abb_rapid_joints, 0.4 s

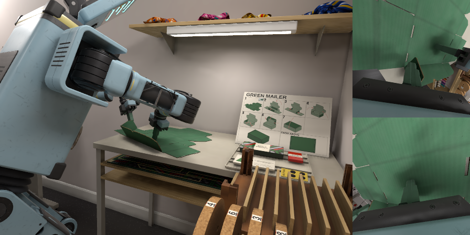R joints 96 17 -81 85 75 -71 70, 532 16 15, 4 34 -94, -8 -94 -34, 0. L joints 85 47 -62 102 92 -76 42, 492 162 63, -5 -50 -86, -8 -86 50, 0. Torso joints 388. Base. Camera -254 -874 335, 72 68 -17, 69 -72 5
T_ROB_R: MoveAbsJ [96.4,17.3,-81.3,84.5,75.3,-70.7,69.6], vmax, fine, tool0;
T_ROB_R: g_MoveTo 0.0;
T_ROB_L: MoveAbsJ [85.2,47.1,-62.0,102.5,91.6,-76.5,42.0], vmax, fine, tool0;
T_ROB_L: g_MoveTo 0.0;
Set_torso [388.4];
Set_base [0.0,0.0,0.0];

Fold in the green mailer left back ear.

T_ROB_R: MoveAbsJ [95.6,16.7,-81.9,83.4,75.1,-70.3,69.1], vmax, fine, tool0;
T_ROB_L: MoveAbsJ [92.4,42.8,-67.6,89.0,83.7,-84.9,36.6], vmax, fine, tool0;
Set_torso [387.6];
Set_base [0.1,-0.2,0.0];
